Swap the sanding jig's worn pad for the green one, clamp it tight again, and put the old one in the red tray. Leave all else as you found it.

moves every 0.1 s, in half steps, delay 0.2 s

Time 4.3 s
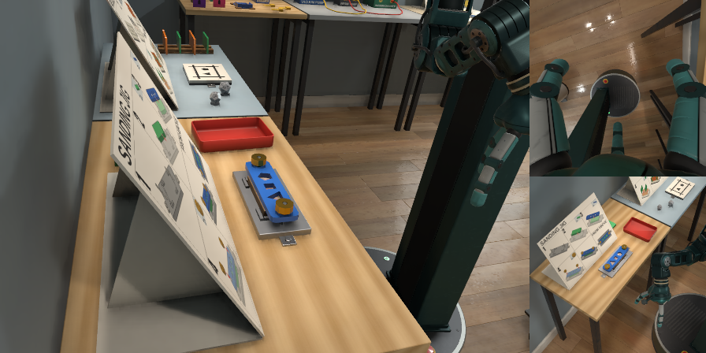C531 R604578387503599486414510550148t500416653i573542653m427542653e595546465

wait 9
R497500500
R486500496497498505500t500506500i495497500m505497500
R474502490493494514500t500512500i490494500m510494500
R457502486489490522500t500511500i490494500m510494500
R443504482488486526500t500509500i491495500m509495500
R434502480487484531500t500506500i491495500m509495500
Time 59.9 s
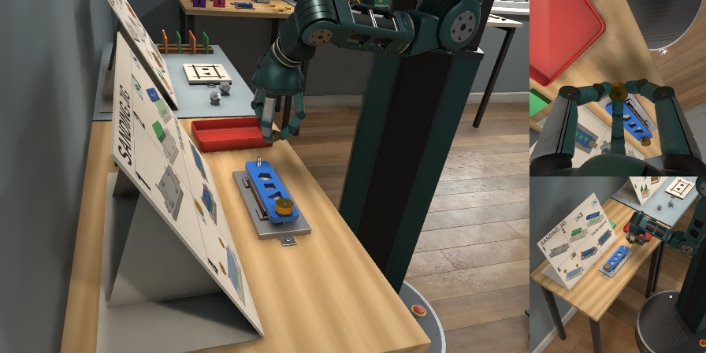C531 R513589442500600499563500423021t500481651i518510651m485509650e587530450

R505564509500516500500t500521489i470483480m526488484
R504556505500510500500t500507497i489494495m510495496
R501536502t500499500i500500501m499500500
R502516499t500499500i501500500
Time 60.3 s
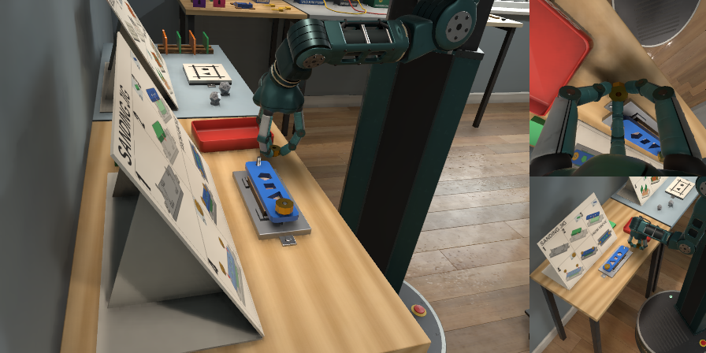C531 R514600445500600500550500413022t500481651i518510651m484509650e585530449

Rt500499499i501501499m499501499
R502502499t500499499i501501499m499501499
Rt500494500i505503500m495503500
Rt500491501i507504500m492505501
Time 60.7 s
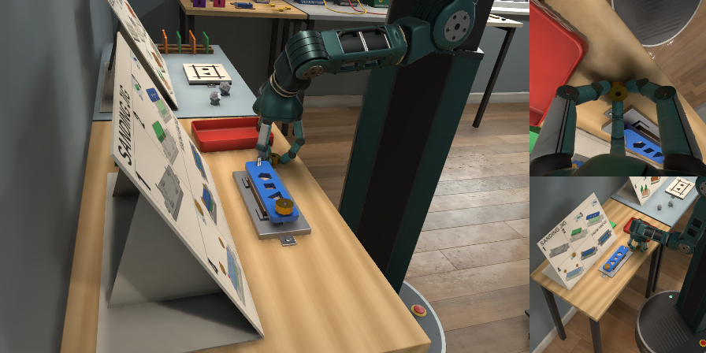C531 R514603445500600500549500413027t500478651i520512652m482510651e584530449

hold
R500496500t500496501i503502500m495503501
R500478500m498501501
R500456497t500498501i501501501m499501501
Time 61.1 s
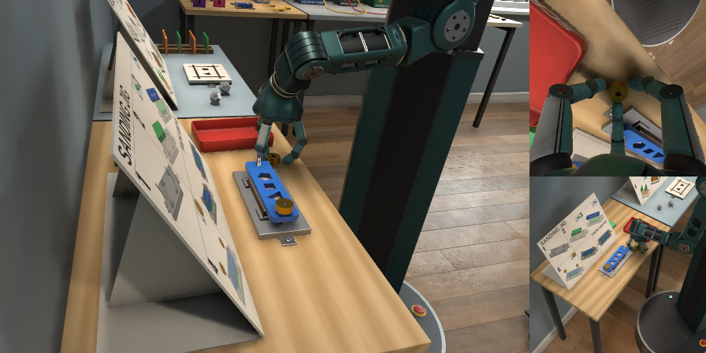C531 R514603445500600500549500413043t500470652i526515652m475514651e584530449

R501432486500502500500t500504499i495497499m505497499
R502418467500504500500t500501500i499500500m500500501
R502432436500510500500t500505499i494497498m506496498
R503458407500514500500t500499501i502501501m498501501
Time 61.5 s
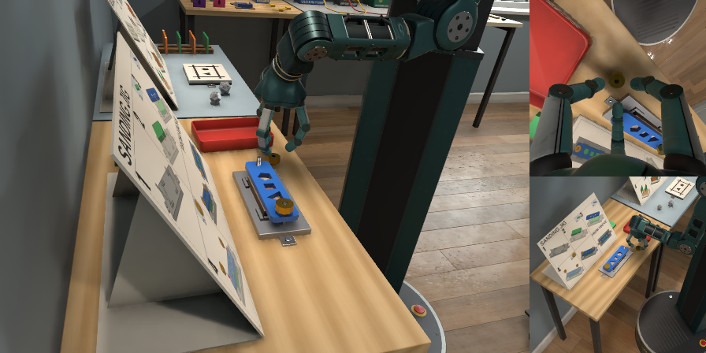C531 R514592443499600500548500413041t500471652i525514652m476514652e585530449

R503482391500516500500t500498501
R504494385498516501500
R504500385497516500500m498501500
R504500385499518498500
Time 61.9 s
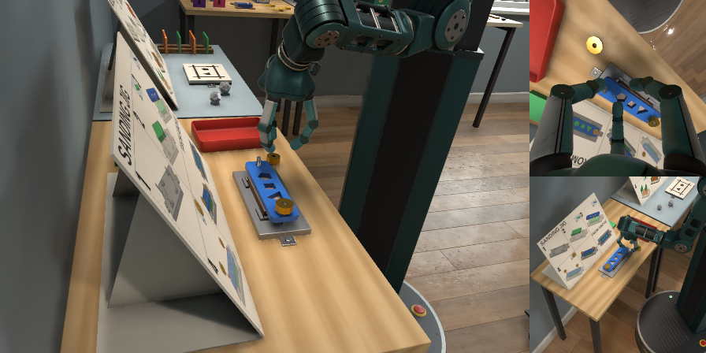C531 R515585424498600500540501408042t500470653i525515652m475514653e580529445

R504500385500518497500
R505504390499518496500
R504514411499522496500
R503524438499528498500
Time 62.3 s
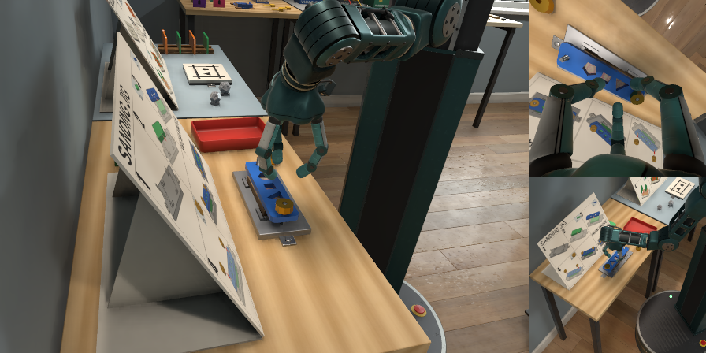C531 R516585400499600500528501404044t500470653i526515653m474515652e570525431

R502530467499530498500
R501530489499528498500t500503500i497498500m502499500
R500526500500520500500t500509500i493496500m507496500
R498522501498510501500t500504499i495497499m505497499
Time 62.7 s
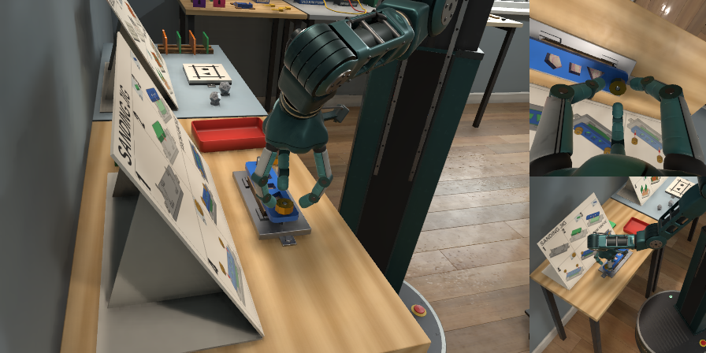C531 R517590388500600500509500400044t500470653i526515653m474515652e562519419

R500514500t500518492i479488489m522488489
Rt500504500i497498500m502499500
Rt500498502i503502502m497502502
Rt500511495i483490491m516491492
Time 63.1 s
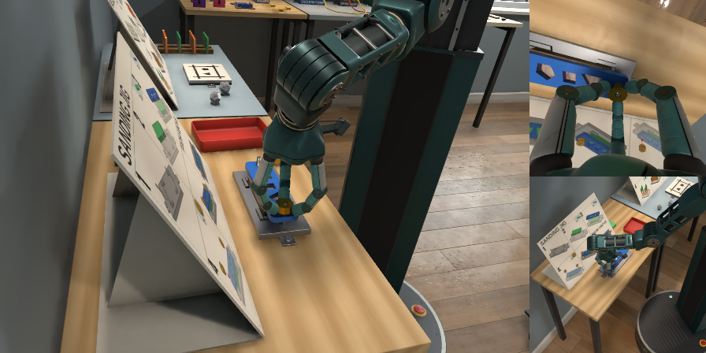C531 R517594388500600500502500400024t500480650i518510650m482510650e560517418

Rt500527483i465480473m534480474
Rt500533478i460477465m540477466
R498498501500492500500t500529482i463479470m537479470
R497498500500454500500t500531480i462478467m539477467
